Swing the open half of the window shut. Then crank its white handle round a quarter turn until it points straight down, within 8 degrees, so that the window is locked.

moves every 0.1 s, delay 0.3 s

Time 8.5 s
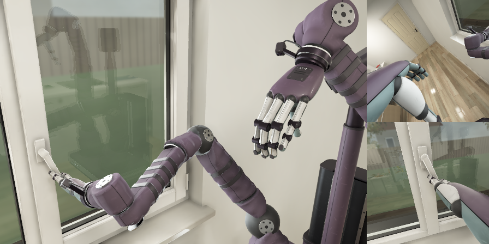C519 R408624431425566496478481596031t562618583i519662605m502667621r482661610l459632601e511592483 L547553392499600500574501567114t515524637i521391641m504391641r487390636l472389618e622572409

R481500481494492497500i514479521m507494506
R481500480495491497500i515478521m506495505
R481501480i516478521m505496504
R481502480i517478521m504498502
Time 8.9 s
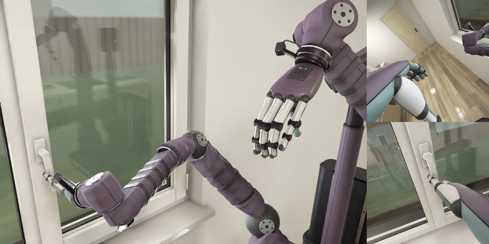C519 R404622427423563491482492598030t562618583i519662606m505665622r482661610l459632601e507595480 L547553392500600500574500567114t515524637i521391641m504391641r487390636l472389618e622572409

R482504480i518477521m504498501
Ri520476522m504498501
Ri522474524m505498502 L496501496
Ri523473526m505500499
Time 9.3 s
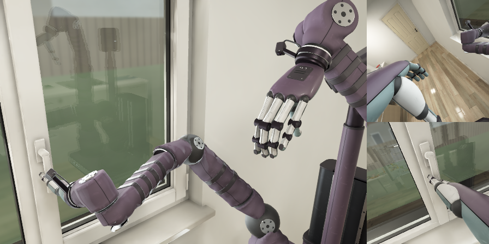C519 R401620425421561490486498599032t562618583i518663605m505667621r482661610l459632601e503598477 L548553392499600500574501567114t515524637i521391641m504391641r487390636l472389618e622572409

Ri524472526m505500499
Ri526471526
R495505488504485495500
R504507494505485493500i527469528m505500500
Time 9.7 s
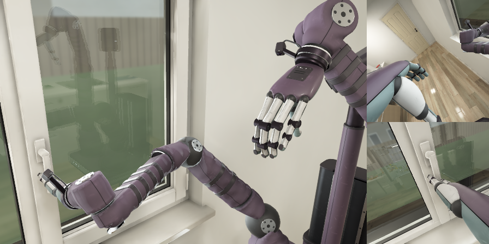C519 R400620424421560491488499599033t562618583i517665602m504669618r482661610l459632601e503598476 L547553392500600500574500567114t515524637i521391641m504391641r487390636l472389618e622572409

R520508499508484491500i526470527
R536510502512484488500i524470526m501501499e531475525
R550511495515484487500i520472522m496502499e533474520
R560511485518485486500i515477517m495502499e529479510
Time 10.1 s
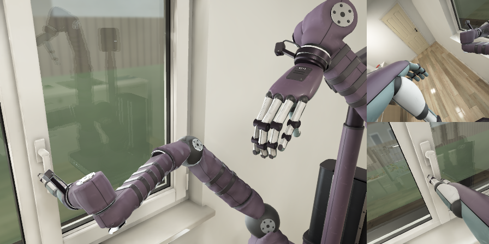C519 R401621425422562490485498599032t562618583i522662605m508668618r482661610l459632601e506596479 L547553392500600500574500567114t515524637i521391641m504391641r487390636l472389618e622572409

R564510473519487486500i506480514e519485499 L502500496
R562510467519489486500i501481513e509493491 L503500497
R551509474517492487500i489515490e502497489
R539507480514494490500i485523484e498500489
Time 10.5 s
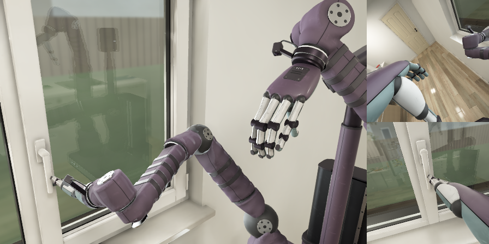C519 R418626424432572490472486595022t562618583i544641625m505671616r482661610l459632601e515588483 L546553392500600500574500567114t515524637i521391641m504391641r487390636l472389618e623572409

R525503488509496493500i487522483
R513501493i491511490
R506499497i496506494
R502499497 L502499499
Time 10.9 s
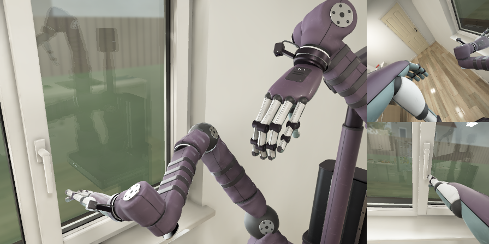C519 R435629416442582499461473588027t562618583i533651618m504671616r482661610l459632601e515588479 L546553392500600500574500567114t515524637i521391641m504391641r487390636l472389618e623572409

hold
R501499499
hold
hold
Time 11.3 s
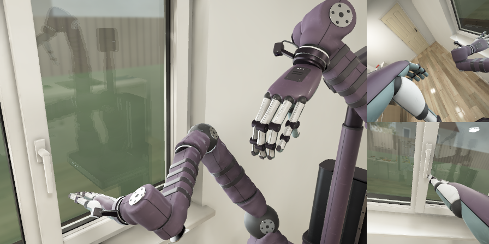C519 R437630415444583501459472587031t562618583i527659611m504671616r482661610l459632601e515588479 L546553391500600500574500567114t515524637i521391641m504391641r487390636l472389618e623571409

hold
R503498501
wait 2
R503498500
hold
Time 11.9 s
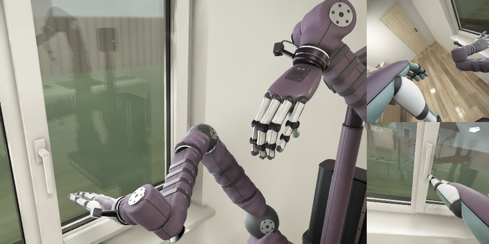C519 R437630415444583500459472587032t562618583i527659610m504671616r482661610l459632601e515588479 L546553391500600500574500567114t515524637i521391641m504391641r487390636l472389618e622572409

hold
hold
hold
hold
hold
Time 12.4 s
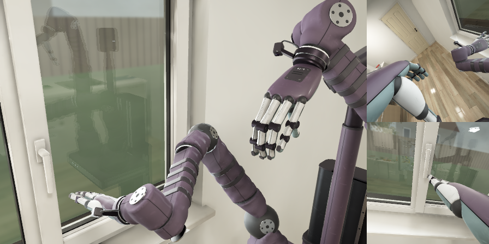C519 R437629415444583500459472587032t562618583i527659610m504671616r482661610l459632601e516587479 L546553391500600500574500567114t515524637i521391641m504391641r487390636l472389618e622572409

hold
hold
hold
hold
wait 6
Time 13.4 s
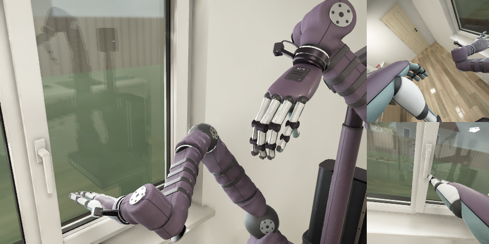C519 R437629415444583500459472587032t562618583i527659610m504671616r482661610l459632601e516587479 L546553391500600500574500567114t515524637i521391641m504391641r487390636l472389618e622572409

done
